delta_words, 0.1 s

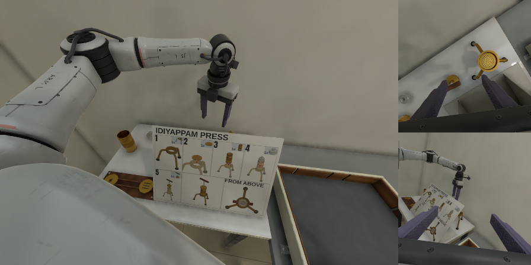R 399 183 -12, -50 15 85, 84 -17 52, 128. L 62 348 432, 2 99 13, 84 6 -53, 83. Base. Head 30 45. Camera 1361, 0 70 71, 100 0 0

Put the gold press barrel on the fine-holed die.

R right 0 tipaway 0 L left 62 up 5 away 6 tipaway 5 ccw 7 tipright 1 B500500500
